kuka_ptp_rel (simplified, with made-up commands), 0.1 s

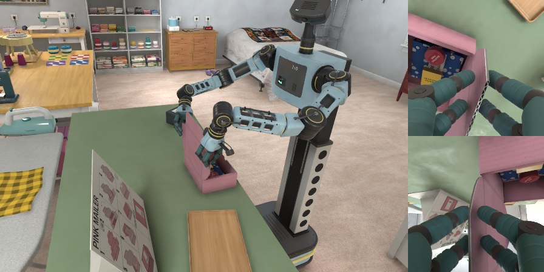R joints 47 34 -50 76 96 -50 -143, 612 -74 1016, 33 78 -53, -92 40 1, 6, tips 18 -13 132, 19 9 131, -19 12 131, -19 -9 131. L joints 70 32 -56 60 77 -89 -138, 621 214 1046, 9 -29 -95, 94 35 -1, 8, tips 18 15 132, 19 -9 131, -19 -17 131, -19 9 131. Torso joints 799. Base. Camera 1009 1033 1655, -36 -79 -49, -92 39 4

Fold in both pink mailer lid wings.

R: PTP_REL {A1 -0.33, A2 0.40, A3 0.02, A4 0.79, A5 -0.15, A6 0.19, A7 0.37}
R: GRIP(0.0)
R: SET_thumb({thumb_x 0.0, thumb_y 2.9, thumb_z -1.4})
R: SET_index({index_x 0.0, index_y -1.9, index_z -1.5})
R: SET_middle({middle_x 0.0, middle_y -4.5, middle_z -1.5})
R: SET_ring({ring_x 0.0, ring_y 1.9, ring_z -1.5})
L: PTP_REL {A1 -0.23, A2 0.43, A3 0.09, A4 0.88, A5 0.07, A6 -0.09, A7 0.40}
L: GRIP(0.5)
L: SET_thumb({thumb_x 0.0, thumb_y -3.2, thumb_z -1.4})
L: SET_index({index_x 0.0, index_y 2.4, index_z -2.0})
L: SET_middle({middle_x 0.0, middle_y 5.0, middle_z -1.5})
L: SET_ring({ring_x 0.0, ring_y -2.9, ring_z -2.0})
